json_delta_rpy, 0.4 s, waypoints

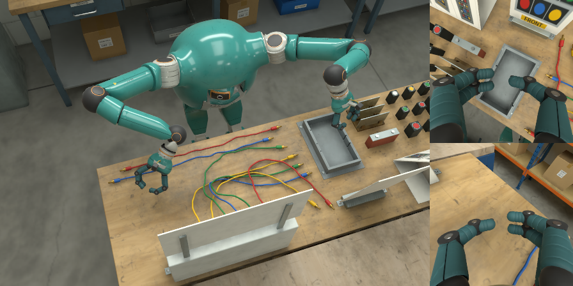R 492 -423 987, 45 -66 -60, -69 -69 24, 18, tips 0 -18 129, 12 17 131, -12 17 131. L 510 345 1093, 35 31 -89, 42 -89 -15, 22, tips 0 20 130, 12 -19 131, -12 -19 131. Base. Camera 1146 -378 2390, -47 16 -87, 31 95 0

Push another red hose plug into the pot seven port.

{"right": {"position": {"x": -99.1, "y": -44.8, "z": -31.0}, "rotation": {"roll": -1.9, "pitch": -1.0, "yaw": -25.0}, "thumb": {"thumb_x": 0.0, "thumb_y": 0.6, "thumb_z": -0.7}, "index": {"index_x": 0.0, "index_y": 0.1, "index_z": -0.1}, "middle": {"middle_x": 0.0, "middle_y": -0.3, "middle_z": 0.4}}, "left": {"position": {"x": 0.1, "y": 0.2, "z": -0.2}, "grip": 0.18, "thumb": {"thumb_x": 0.0, "thumb_y": 0.1, "thumb_z": 0.0}, "index": {"index_x": 0.0, "index_y": -0.7, "index_z": -0.3}, "middle": {"middle_x": 0.0, "middle_y": -0.7, "middle_z": -0.3}}, "base": {"forward": 0.2, "left": 0.0, "turn_left": 0.0}}
